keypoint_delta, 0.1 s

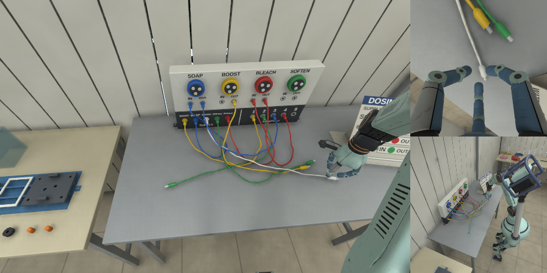R 490 617 363, 0 100 0, 86 0 50, 30, tips 0 -23 147, 20 12 146, -20 12 146. Base. Head -6 49. Camera 676, 0 75 66, 100 0 0

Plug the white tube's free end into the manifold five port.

R500503501499499499499499499t500500500i500500500m501500500 B500500500
